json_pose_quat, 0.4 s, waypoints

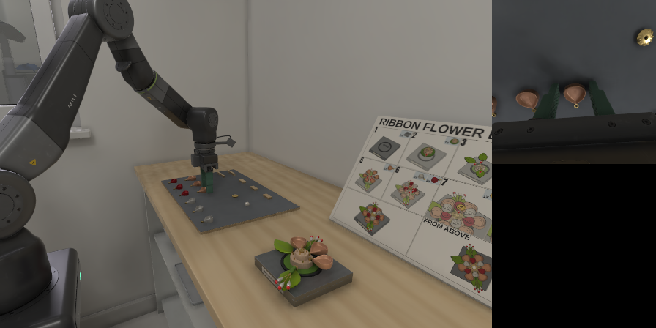R 549 249 22, 0 0 -100, -5 -100 0, 43. Base. Camera 247 -601 346, 45 85 -27, 88 -47 -1
{"arm": {"position": [0.549, 0.249, 0.022], "rotation": [0.000, -1.000, 0.025, 0.000], "gripper": 0.043}, "base": [0.000, 0.000, 0.000]}

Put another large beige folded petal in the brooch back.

{"arm": {"position": [0.550, 0.249, 0.021], "gripper": 0.037}}
